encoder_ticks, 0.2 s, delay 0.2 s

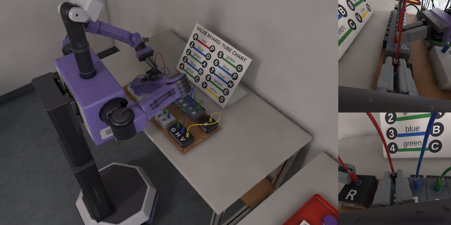R joints 94 -5 55 103 -15 93 95, 482 138 902, 88 31 -36, 33 -94 0, 11. L joints 89 70 59 91 153 69 -134, 483 245 902, 7 -93 -36, -100 -7 0, 11. Torso joints 753. Base. Camera -155 -938 2045, 34 56 -76, 84 -54 -2
3113,1986,2679,3216,1879,3101,3131,11,3065,2849,2722,3078,3793,2833,523,11,753,0,0,2048

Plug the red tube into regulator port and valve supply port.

3096,1980,2666,3199,1866,3095,3141,0,3044,2833,2722,3059,3806,2833,501,0,753,0,0,2048
